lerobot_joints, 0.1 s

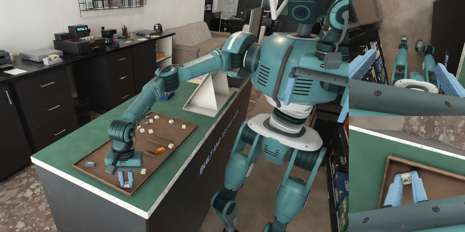R joints 75 26 -90 48 -96 77 -22, 604 -256 869, 0 0 -100, 70 -72 0, 17. L joints 127 45 -93 120 125 -97 77, 320 148 1202, 0 0 -100, 0 -100 0, 110. Torso joints 445. Base. Camera 911 250 1440, -64 -61 -48, -70 72 2
{"right_j1.pos": 75.4, "right_j2.pos": 26.2, "right_j3.pos": -89.8, "right_j4.pos": 47.9, "right_j5.pos": -95.8, "right_j6.pos": 76.9, "right_j7.pos": -21.7, "right_grip.pos": 15, "left_j1.pos": 127.3, "left_j2.pos": 44.7, "left_j3.pos": -92.5, "left_j4.pos": 120.0, "left_j5.pos": 125.0, "left_j6.pos": -97.1, "left_j7.pos": 76.9, "left_grip.pos": 100, "t1.pos": 444.8, "forward.pos": 0.0, "left.pos": 0.0, "turn_left.pos": 0.0}

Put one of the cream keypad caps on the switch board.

{"right_j1.pos": 76.5, "right_j2.pos": 27.6, "right_j3.pos": -89.7, "right_j4.pos": 50.3, "right_j5.pos": -95.7, "right_j6.pos": 78.0, "right_j7.pos": -20.7, "right_grip.pos": 7, "left_j1.pos": 127.4, "left_j2.pos": 44.8, "left_j3.pos": -92.5, "left_j4.pos": 120.0, "left_j5.pos": 125.0, "left_j6.pos": -97.1, "left_j7.pos": 76.9, "left_grip.pos": 100, "t1.pos": 444.7, "forward.pos": 0.0, "left.pos": 0.0, "turn_left.pos": 0.0}
